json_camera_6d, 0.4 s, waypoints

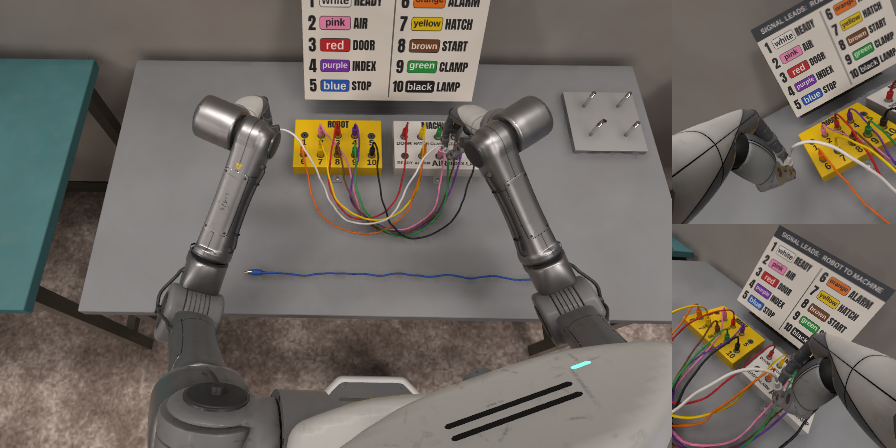R 243 -161 1013, -15 48 86, -22 -87 45, 0, tips 17 38 134, 21 61 134, 7 48 68, -11 47 60. L -145 -189 1027, 17 41 90, -2 91 -41, 0, tips 17 -39 135, 17 -62 137, 7 -49 67, -11 -47 60. Base. Camera 1040, 0 -40 -92
{"right": {"position": [0.243, -0.161, 1.013], "rotation": [-0.963, 0.127, -0.238, -0.225, -0.867, 0.446], "gripper": 0.000, "thumb": [0.017, 0.038, 0.134], "index": [0.021, 0.061, 0.134], "middle": [0.007, 0.048, 0.068], "ring": [-0.011, 0.047, 0.060]}, "left": {"position": [-0.145, -0.189, 1.027], "rotation": [0.985, -0.055, -0.163, -0.017, 0.912, -0.411], "gripper": 0.000, "thumb": [0.017, -0.039, 0.135], "index": [0.017, -0.062, 0.137], "middle": [0.007, -0.049, 0.067], "ring": [-0.011, -0.047, 0.060]}, "base": [0.000, 0.000, 0.000]}

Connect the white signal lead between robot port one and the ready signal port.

{"right": {"position": [0.194, -0.221, 1.060], "rotation": [-0.818, 0.026, -0.574, -0.301, -0.871, 0.389], "gripper": 0.000, "thumb": [0.019, 0.063, 0.124], "index": [0.021, 0.039, 0.124], "middle": [0.007, 0.049, 0.067], "ring": [-0.011, 0.046, 0.060]}, "left": {"position": [-0.092, -0.261, 1.073], "rotation": [0.855, -0.192, -0.482, -0.017, 0.918, -0.396], "gripper": 0.000, "thumb": [0.023, -0.069, 0.121], "index": [0.023, -0.031, 0.122], "middle": [0.007, -0.049, 0.067], "ring": [-0.011, -0.046, 0.060]}, "base": [0.000, 0.000, 0.000]}
